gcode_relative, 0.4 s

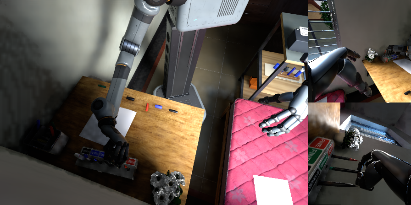R 550 -485 144, 86 -40 -30, 49 82 31, 0, tips 17 35 108, 25 54 109, 6 44 68, -13 42 60. L 522 45 265, -21 -60 -77, -83 52 -18, 96, tips 17 13 122, 29 -106 123, 6 -107 125, -18 -107 121. Base. Camera 686 -356 754, -50 10 -86, 21 98 -1

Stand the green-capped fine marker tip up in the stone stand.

T1 G91 G1 X-1.6 Y1.7 Z-11.6 A0.1 B-1.2 C0.0 S0.0
